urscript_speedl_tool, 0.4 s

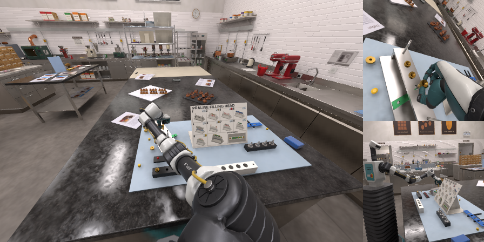R -136 536 704, 0 100 0, 37 0 93, 10, tips 17 29 107, 18 62 108, 6 45 62, -10 43 56, -22 41 51. Base. Head -58 34. Camera 666, 0 57 82, 100 0 0

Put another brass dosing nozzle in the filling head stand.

speedl(in_tool([-0.002, 0.000, 0.005, 0.00, 0.00, 0.00]), a=5)
rq_move(255)
set_thumb([0.000, 0.000, 0.000])
set_index([0.000, 0.000, 0.000])
set_middle([0.000, 0.000, 0.000])
set_ring([0.000, 0.000, 0.000])
set_little([0.000, 0.000, 0.000])
set_base([0.000, 0.000, 0.000])
set_head([0.00, 0.00])
